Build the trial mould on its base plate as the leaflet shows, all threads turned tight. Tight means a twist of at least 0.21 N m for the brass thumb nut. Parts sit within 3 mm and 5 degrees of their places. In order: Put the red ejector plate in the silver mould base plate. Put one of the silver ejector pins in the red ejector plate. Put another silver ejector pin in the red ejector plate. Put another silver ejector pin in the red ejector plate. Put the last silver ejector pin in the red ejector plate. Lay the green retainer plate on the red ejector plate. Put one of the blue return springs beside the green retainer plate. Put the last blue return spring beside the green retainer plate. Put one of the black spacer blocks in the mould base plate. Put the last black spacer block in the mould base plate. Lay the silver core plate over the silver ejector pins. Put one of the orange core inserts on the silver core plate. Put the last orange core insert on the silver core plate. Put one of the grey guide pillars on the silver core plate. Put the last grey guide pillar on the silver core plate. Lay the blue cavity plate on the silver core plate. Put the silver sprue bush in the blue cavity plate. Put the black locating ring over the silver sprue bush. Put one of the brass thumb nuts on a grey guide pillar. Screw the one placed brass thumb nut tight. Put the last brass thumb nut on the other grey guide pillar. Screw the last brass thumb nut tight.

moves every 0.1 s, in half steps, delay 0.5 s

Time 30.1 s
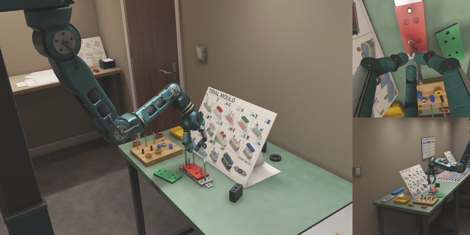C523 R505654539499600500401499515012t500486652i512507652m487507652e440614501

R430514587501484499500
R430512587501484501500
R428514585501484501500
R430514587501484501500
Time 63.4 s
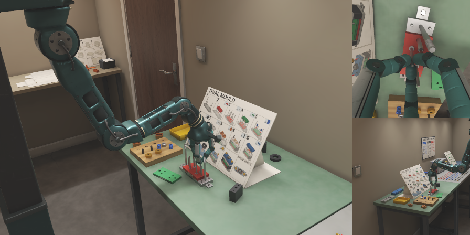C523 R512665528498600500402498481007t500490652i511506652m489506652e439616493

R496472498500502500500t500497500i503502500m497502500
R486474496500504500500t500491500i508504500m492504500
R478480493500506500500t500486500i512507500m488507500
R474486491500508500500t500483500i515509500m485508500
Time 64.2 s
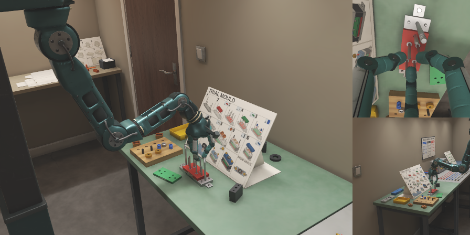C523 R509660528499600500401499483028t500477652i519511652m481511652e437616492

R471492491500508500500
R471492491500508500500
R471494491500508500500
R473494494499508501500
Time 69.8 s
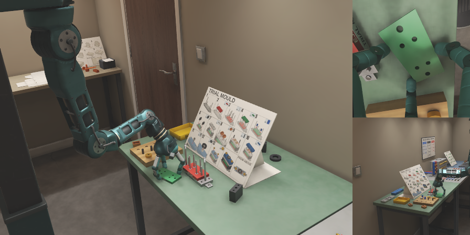C523 R478682537500600500402500522075t500455653i542524653m462522652e421620488

Rt500523493i470482490m528484489
R500496500m524486490
R499492499t500515495m521488491
R499486499t500508498
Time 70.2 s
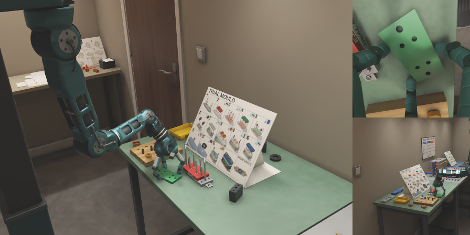C523 R478682537500600500402500522072t500456652i542524653m464521652e421620488

R500480500
R500480500
R500486500m516491493
R500492500
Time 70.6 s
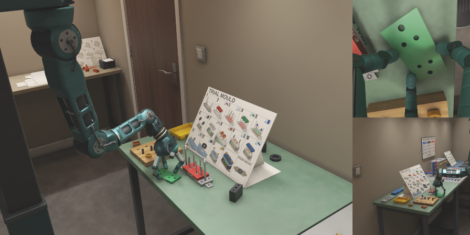C523 R478681537500600500402500522056t500471649i544525652m475515650e421620488

hold
hold
hold
R500480500
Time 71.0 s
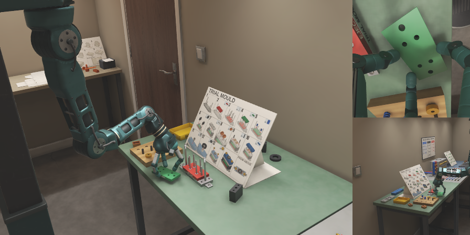C523 R478678537500600500402500522055t500472649i544525652m475514650e421620488

R501460499
R504438499
R511424501500502500500
R530422500501508499500
R550430499503514497500
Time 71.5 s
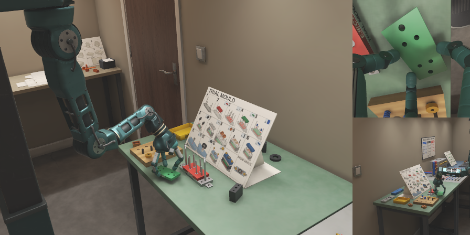C523 R478677537500600500402500522055t500472649i544525652m476514650e421620488

R569438500503520497500
R584444501503526497500
R588450499503526495500
R582460499503524495500
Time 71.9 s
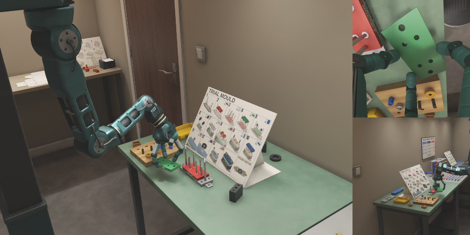C523 R481661537501600501403501524055t500472649i544525652m476514650e424619491

R565486498503520497500
R545512500503514497500
R523540498
R508554500500502497500
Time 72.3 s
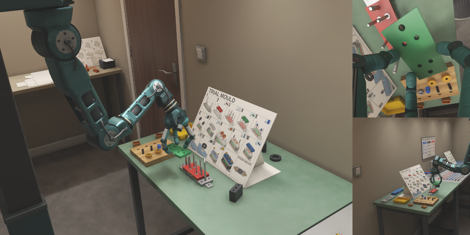C523 R496650537503600503408502539055t500472649i544525652m476514650e435615499

R500548500
R499532501
R499516499500500500500
hold
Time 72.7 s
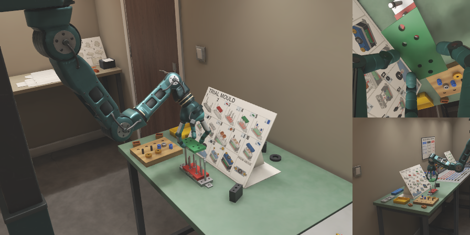C523 R509651536506600505414502550055t500472649i544525652m476514650e442613502

R500498500
hold
hold
hold
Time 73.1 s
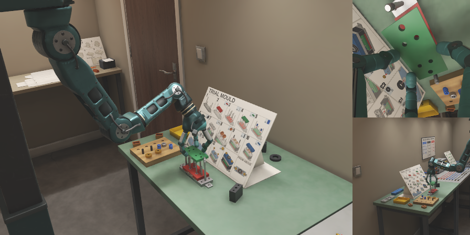C523 R509658536506600505414503551055t500472649i544525652m476514650e440613501

hold
R501500499
R500504497
R499508499
R499510499
R500510500
R500510500
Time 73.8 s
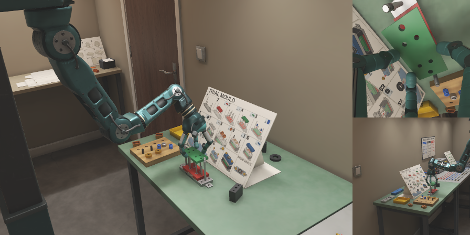C523 R509659536506600505414503551055t500472649i544525652m476514650e440613501

R500510500
R500508500
R500508500
R500510500
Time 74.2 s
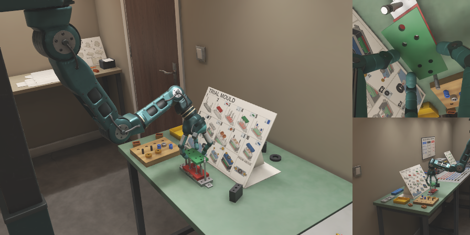C523 R509661536506600505414503551055t500472649i544525652m476514650e440614500

R499510499
R500510500
R500510500
R500508500
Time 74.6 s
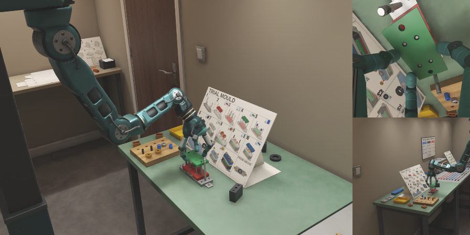C523 R509663536506600505414503551055t500472649i544525652m476514650e440614500

R499510501
R499510501
R500510500
R500512500
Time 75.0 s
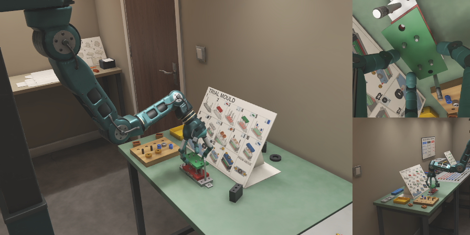C523 R509665536506600505414503551055t500472649i544525652m476514650e440614500

R499512501
R499510501
R500510500
R500510500
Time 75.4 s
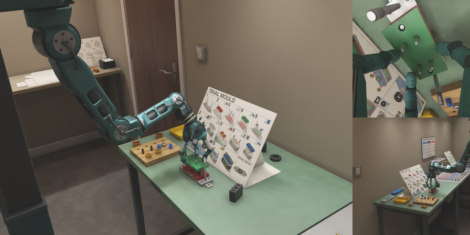C523 R509667536506600505414503551055t500472649i544525652m476514650e440614500

R499510501
R499508501
R499510501
R500512500
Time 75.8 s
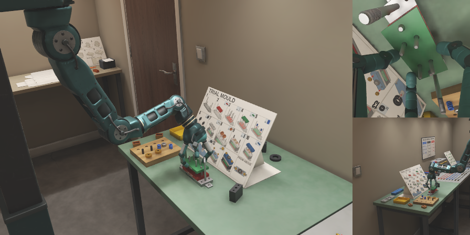C523 R509670536506600505414503551055t500472649i544525652m476514650e439614500

R500510500
R499508501
R499510501
R499508501
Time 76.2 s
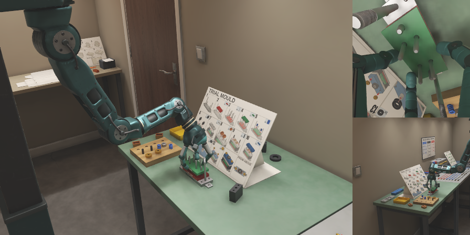C523 R509672536506600505414503551055t500472649i544525652m476514650e439614500

hold
hold
R501500501
hold
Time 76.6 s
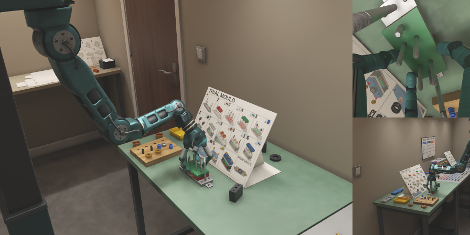C523 R509675536506600505414503551055t500472649i544525652m476514650e439614500

hold
hold
R500500500
hold
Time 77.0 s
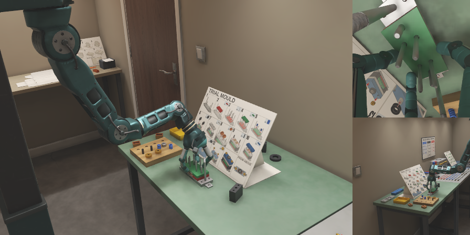C523 R509675536506600505414503551055t500472649i544525652m476514650e440614500

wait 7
Rt500499500i475485494m508495496
Rt500485503i490494499m491505501
Rt500474503i502501500m478513502
Rt500474503i505503500m476514502
Rt500484501
Rt500495500i504502500m493504500
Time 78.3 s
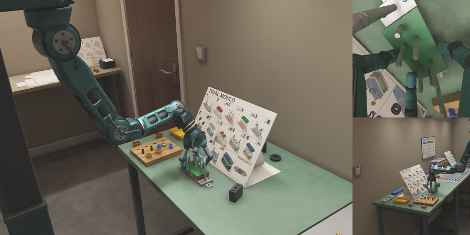C523 R509675536506600505414503551055t500472649i544525652m476514650e440614500

Ri501501500
R499498499t500501500
R499484499
R499466501
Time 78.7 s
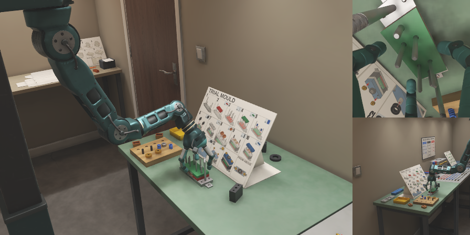C523 R509675536506600505414503551093t500444653i547527652m453527652e440614500

R499442501
R500422500
R499414501500502500500
R498418504t500502500i498499500m502499500
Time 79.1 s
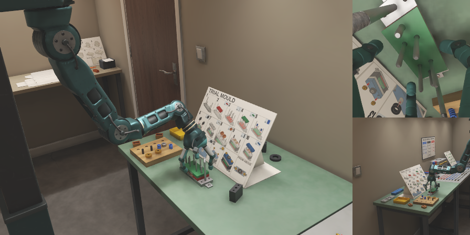C523 R509673536506600505414503551096t500444652i549528652m452528652e439614500

R494434511t500508500i493496500m507496500
R486456520499502501500t500512500i489494500m511494500
R480478531t500512500i489494500m511494500
R478496538499502501500t500512500i490494500m510494500
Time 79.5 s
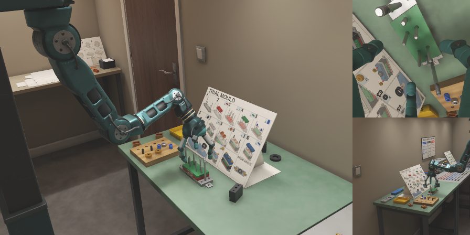C523 R509656536507600505414503551095t500444653i549528652m452528652e440614501

R473506542498504504500t500512500i490494500m510494500
R473506542498504504500t500512500i490494500m510494500
R473506542500504503500t500513500i490494500m510494500
R473508542499504501500t500511500i490494500m510494500
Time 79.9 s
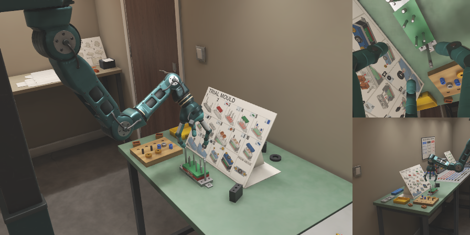C523 R506648541507600504415503552071t500457653i538522652m462522652e442612504

R472506544499504501500t500506500i494497500m504498500
R472506544500504503500t500503500i496497500m504497500
R473508542500504503500t500503499i497498499m503498499
R473508542500504503500t500509497i490494496m511494496
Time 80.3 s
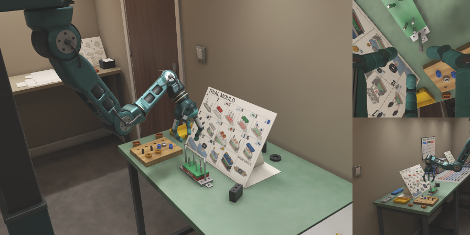C523 R501649550505600503416502555046t500470653i528516652m473516652e441610510

R473506542499504501500t500501500i499500500m501500500
R473506542499504501500t500505498i493496497m507496497
R473508542500504503500t500495501i503502502m497502502
R472506544500504503500t500496501
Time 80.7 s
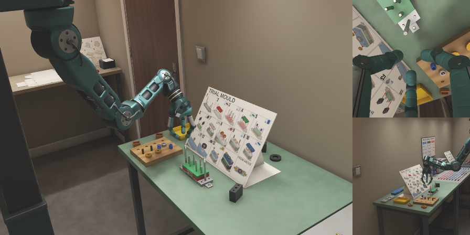C523 R495650559503600502418501557031t500477653i521512652m479512652e441608516

R472506544
R474508540499504501500
R477516537
R480526531500502503500
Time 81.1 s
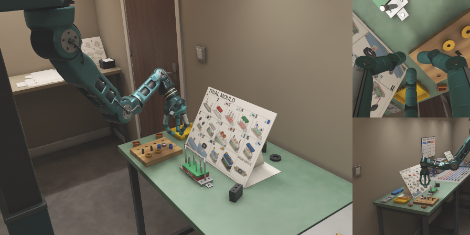C523 R489652568502600501420501560019t500482651i516509650m485509650e440604522

R486542520
R494554511
R497548505
R499532501500502500500
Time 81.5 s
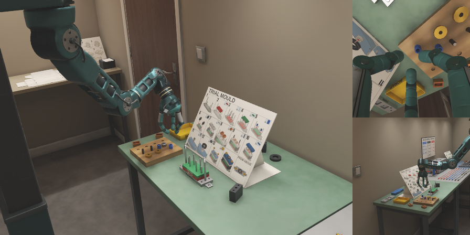C523 R483654577501600500421501562028t500478652i519511652m481511652e439600529

R500516500
R500506500
hold
hold
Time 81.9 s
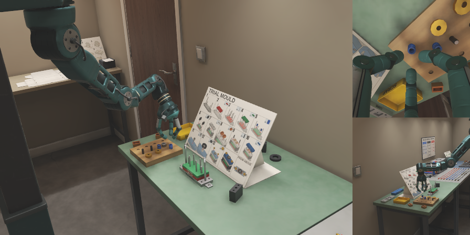C523 R481664580500600500421500562028t500478652i519511652m481511652e439597532

R501508499
R501516499500498500500
R501522501
R501524501
R500524500
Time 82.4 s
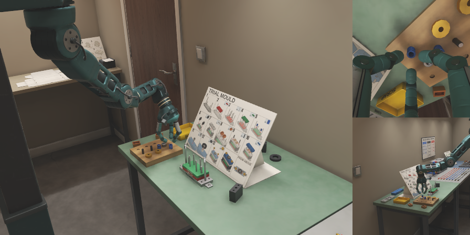C523 R481667581500600500422500563028t500478652i519511652m481511652e440596533

R499520499
R500514500
R500508500
R500504500
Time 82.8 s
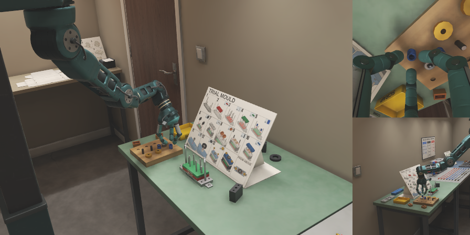C523 R481670581500600500421500562028t500478652i519511652m481511652e440595534

hold
hold
Rt500502500i498499500m502499500
Rt500505500i496498500m504498500
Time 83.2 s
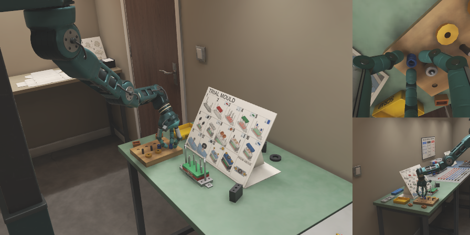C523 R481674581500600500421500562028t500478652i519511652m481511652e441593536

hold
R500500500t500505500i496498500m504498500
Rt500505500i496498500m504498500
Rt500505500i496498500m504498500
Rt500505500i496497500m504497500
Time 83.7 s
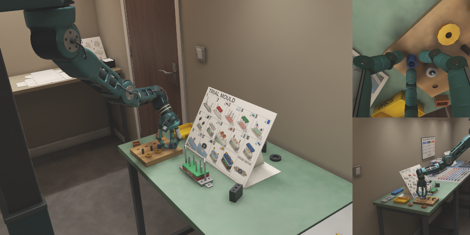C523 R481675581500600500421500562026t500479652i518511652m482511652e441593536

Rt500502499i497498498m503498498
Rt500505497i493496496m507496496
Rt500508495i489494493m511494493
hold
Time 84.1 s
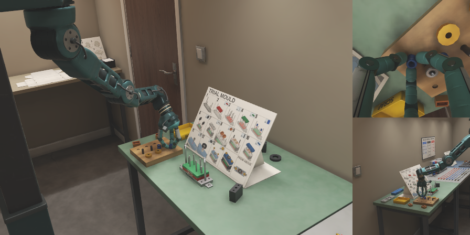C523 R481675581500600500421500562015t500485652i514508653m486508653e441593536

R500494500
R500490500
R500484500
R500480500
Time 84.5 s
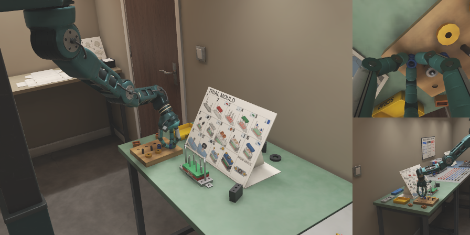C523 R481675581500600500421500562012t500486652i513507652m487507652e441593536

R500480500
R500486500
hold
R500498500
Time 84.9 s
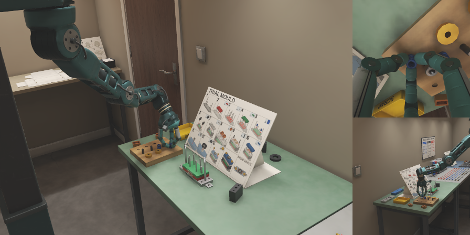C523 R481673581500600500421500562012t500486652i513507652m488507652e441594535

hold
hold
R502490482501496499500
R505478461504490496500
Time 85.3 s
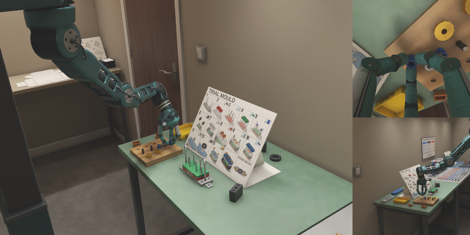C523 R481670581500600500421500562012t500486652i513507652m488507652e440595534

R508468440506484495500
R509460425506480492500
R511456416506476492500
R511452413506476492500
R516456413503476492500
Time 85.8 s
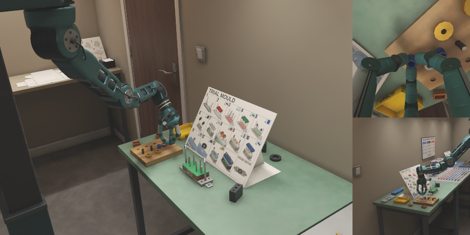C523 R482667577501600501419500559012t500486652i513507652m488507652e438601527

R522464416502474493500
R534476421499474496500
R547486423496474498500
R559500428493472501500
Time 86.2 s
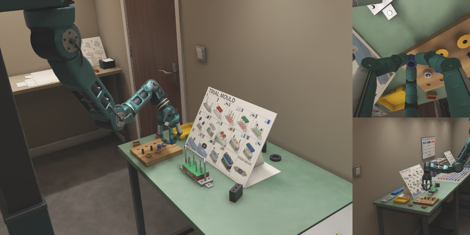C523 R483659562506600506412502547012t500486652i513507652m488507652e431614508

R569510433491472505500
R573516438490474506500
R571518442490474506500
R559524452491478505500
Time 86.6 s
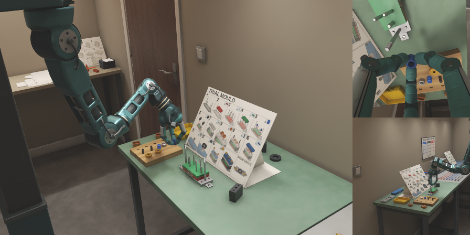C523 R489652544509599508405506530012t500486652i513507652m488507652e428618495

R545526463496484504500
R525528477497490503500
R510530491
R501526499
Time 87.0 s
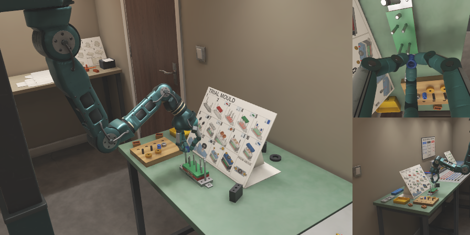C523 R504654530503600503400503509012t500486652i513507652m488507652e434617493

R499518499
R500510500
hold
hold
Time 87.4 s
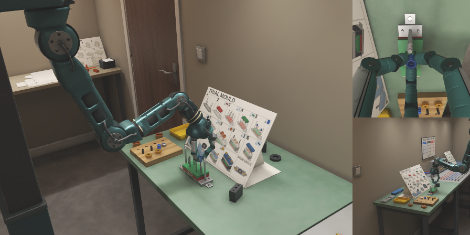C523 R512661522499600500400499498012t500486652i513507652m488507652e438616492

hold
hold
R500502500
R501506499
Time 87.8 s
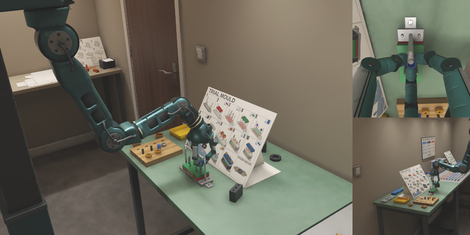C523 R512664522500600500400500499012t500486652i513507652m488507652e437616491

R501508499
R500508500
R499510499
R499512499
R500510500t500508496i491493495m509494496
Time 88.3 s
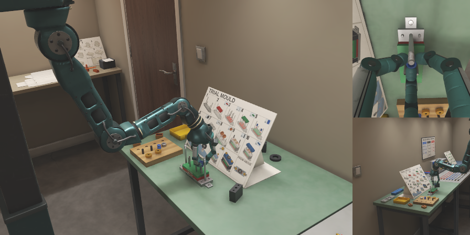C523 R512665522500600500400500499012t500486652i513507652m488507652e437616491

R500510500i491493495m509494495
R501510499i491493495m509494495
R499510499i491493495m509494495
R499510499i491493495m509494495
